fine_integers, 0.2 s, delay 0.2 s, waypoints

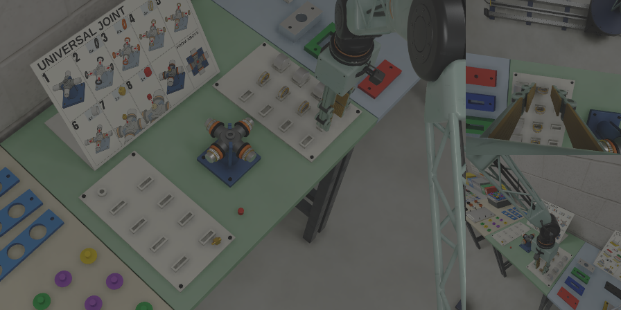R 692 -592 69, 0 0 -100, 0 100 0, 44. Base. Camera 293 255 1359, 33 -40 -86, -74 -68 3
69191,-59164,6870,24,31380,5,4442,0,0,0

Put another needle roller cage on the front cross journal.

69129,-59144,6164,-46,31390,-63,4541,1,11,4
